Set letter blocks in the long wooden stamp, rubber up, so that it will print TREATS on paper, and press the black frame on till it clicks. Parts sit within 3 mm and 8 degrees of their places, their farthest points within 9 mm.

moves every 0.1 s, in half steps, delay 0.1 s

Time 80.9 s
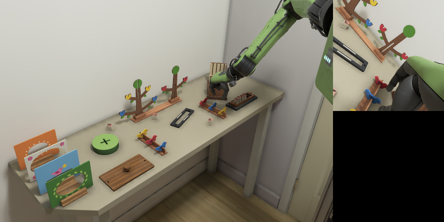C532 R559676562512597522423495563018t515524624i515571625m506544574r490540566e619573548

hold
hold
B504500502
B516500506
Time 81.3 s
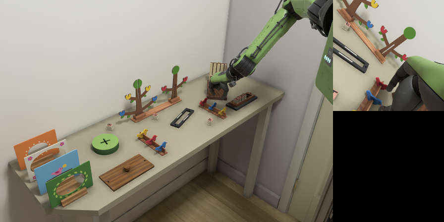C532 R559676562511597522423494563018t515524624i515571625m506544574r490540566e619573548

B531500512
B545500515
B553501519
B554501520
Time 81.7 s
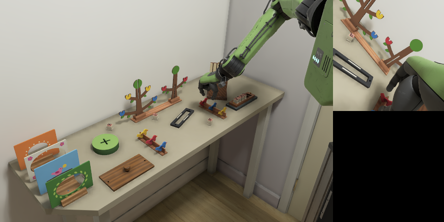C532 R543675559510597523421494561018t515524624i515571625m506544574r490540566e603573547

B549501518
B538500513
B523500508
hold
